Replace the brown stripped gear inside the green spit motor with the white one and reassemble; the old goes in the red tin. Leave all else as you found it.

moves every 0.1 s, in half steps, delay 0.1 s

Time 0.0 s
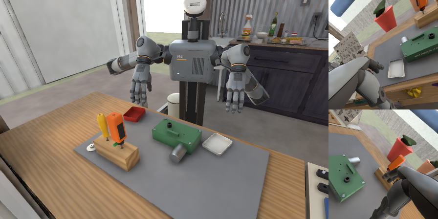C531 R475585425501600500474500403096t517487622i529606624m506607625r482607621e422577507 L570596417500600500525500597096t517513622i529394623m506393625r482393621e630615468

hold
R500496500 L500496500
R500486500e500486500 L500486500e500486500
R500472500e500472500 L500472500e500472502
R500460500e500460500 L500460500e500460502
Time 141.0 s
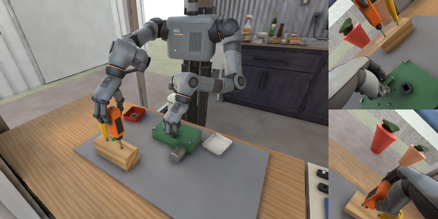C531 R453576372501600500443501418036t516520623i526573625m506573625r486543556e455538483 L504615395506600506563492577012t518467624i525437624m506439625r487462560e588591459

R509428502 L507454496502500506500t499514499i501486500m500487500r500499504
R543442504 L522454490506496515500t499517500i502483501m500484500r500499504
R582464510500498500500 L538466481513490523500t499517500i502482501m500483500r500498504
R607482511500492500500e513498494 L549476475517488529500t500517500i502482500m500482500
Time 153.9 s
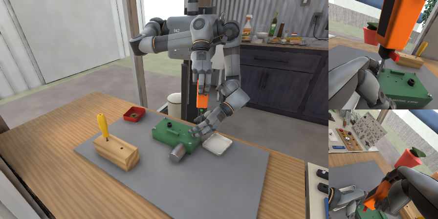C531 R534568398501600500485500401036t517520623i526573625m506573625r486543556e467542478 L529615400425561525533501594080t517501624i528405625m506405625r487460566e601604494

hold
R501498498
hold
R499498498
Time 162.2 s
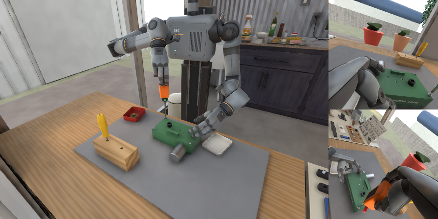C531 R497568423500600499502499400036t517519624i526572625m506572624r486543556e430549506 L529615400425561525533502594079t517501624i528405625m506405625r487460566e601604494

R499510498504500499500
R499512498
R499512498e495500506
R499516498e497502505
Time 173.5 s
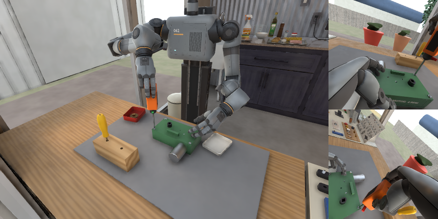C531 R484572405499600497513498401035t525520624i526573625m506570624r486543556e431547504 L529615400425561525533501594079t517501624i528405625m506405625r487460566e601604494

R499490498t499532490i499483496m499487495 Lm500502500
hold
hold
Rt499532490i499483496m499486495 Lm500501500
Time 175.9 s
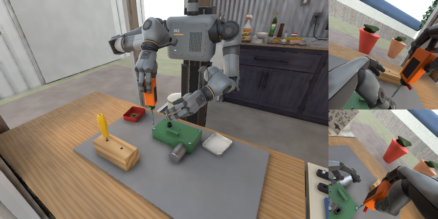C531 R484567404499600499468498405036t517520624i526572625m506573625r486543556e435543498 L499588400418549528532500595079t517501624i528405625m506405625r487460566e593601480

L432488517e482496482
L437492518e487494483
L446496516e483494486
L465500500
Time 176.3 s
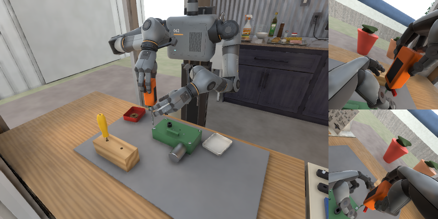C531 R483567404499600499468498405036t517520624i526572625m506573625r486543556e435543498 L487587403417549528532501595079t517501624i528405625m506405625r487460566e589600476

L480500483
L490500472
L494498473
L497498482500498500500
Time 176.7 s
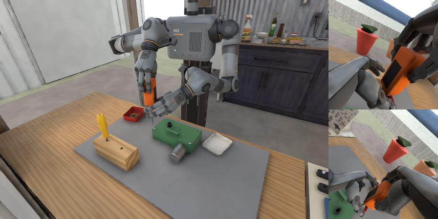C531 R483567404498600498468498405036t517520624i526572625m506573624r486543556e435543498 L483587399417549528532501595083t516505623i528405625m506405625r487460566e587598472

L502498493
L516500504
R497498497500502500500 L533500505t501497500
R470494467500510500500 L552500493
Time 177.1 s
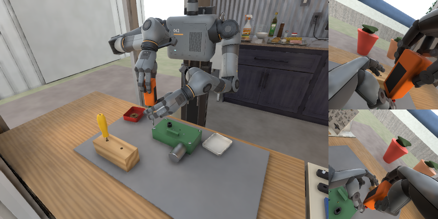C531 R483567404499600498467498406036t517520624i526572625m506572624r486543556e436543498 L487587398417549527531501595079t517501624i528405625m506405625r487460566e588599473

R440490436501520498500 L569500480t500499500
R425490420501524498500 L578502475t500501500
R424492416500524500500 L583502476
R424490418498524501500 L583500478
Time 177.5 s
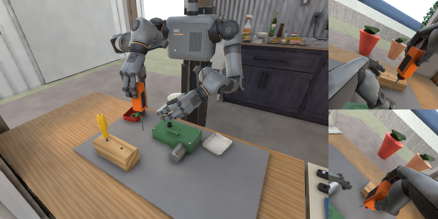C531 R469566388500600500453500412036t517520624i526572625m506572624r486543556e442540491 L502588393417549527531500595079t517501624i528405625m506405624r487460566e599598473

R425490422498524501500 L584498480
R432498430498518501500 L584498480
R444506441498510501500 L583500478
R467506464t502532490i500485497 L583500476
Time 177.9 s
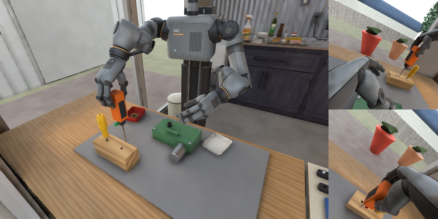C531 R454567373500600501442501419036t517520624i526572625m506572624r486543556e454535483 L520587389417549527531501595079t517501624i528405625m506405625r487460566e609596474

L577500480
Ri500485496m499484494 L549498490
L518498499
Ri500485496m499484494
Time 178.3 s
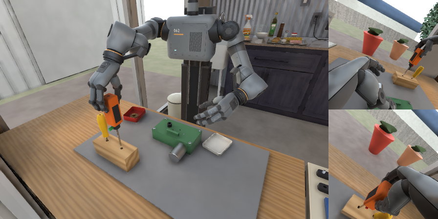C531 R453567372500600500442500419036t516520624i526572625m506573624r486543556e455534482 L531587386417549527531501595080t517501624i528405625m506405624r487460566e614595474

R498498501i500486496m499484494 L498500501
Ri500486496m499484494
Ri500486496m499484494
R503494503i500486497m499484494
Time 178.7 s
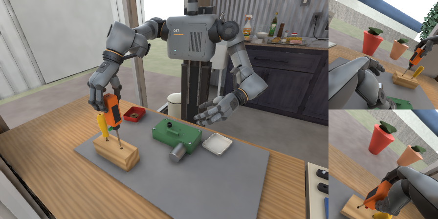C531 R453567372500600500442500419036t516520624i526572624m506573624r486543556e455534482 L531588386417549527531501595080t517501624i528405625m506405625r487460566e613595474

hold
hold
hold
R500504500500504500500
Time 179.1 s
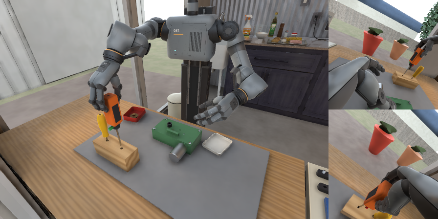C531 R453567372500600500442499419036t516520624i526572625m506573624r486543556e455534482 L531588386417549527531501595080t517501624i528405625m506405625r487460566e613595474

R502510499501508502500
R502516499
R502516499500502500500
R499512502
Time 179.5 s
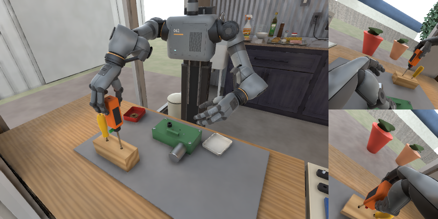C531 R453570372499600500439500421036t516520624i526572625m506573624r486543556e456536481 L531588386417549527531501595080t517501624i528405625m506405624r487460566e613595474

R501502502
hold
hold
R500520500e498504501
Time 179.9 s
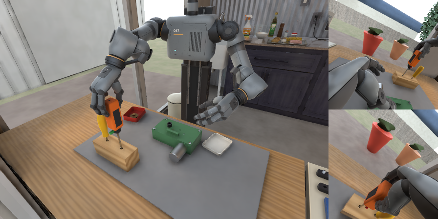C531 R453571372499600500439500421036t516520624i526572625m506573624r486543556e456536481 L531587386417549527531501595080t517501624i528405625m506405625r487460566e613595474

R500546500e497514503
R499558502t504532490i500485497
R501550502
R501536502
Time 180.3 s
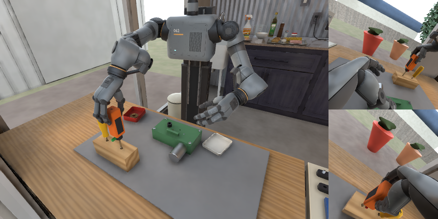C531 R453582372499600500439500421036t516520624i526572625m506573624r486543556e456540482 L531588386417549527531500595080t517501624i528405625m506405625r487460566e613595474

R502520501
R502506501
hold
hold
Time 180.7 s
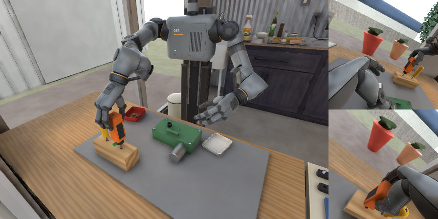C531 R453585372499600500439500421036t516520624i526572625m506573624r486543556e456542482 L531587386417549527531501595080t517501624i528405625m506405625r487460566e613595474

hold
R500498500t502517497i500492499m499492498
R500496500t500499500i500499500m500499500
Ri500501500m500501500
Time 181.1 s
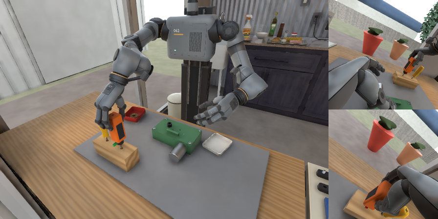C531 R453585371499600500439500421038t517519624i526572625m506573625r486543556e456542482 L531588386417549527531501595080t517501624i528405625m506405624r487460566e613595474

R501496502t500499500i500502500m500502500
Rt500499500i500502500m500502500
R501496502t500498500i500503500m500502500
R501492502t500493500i501507500m500507500r500499504
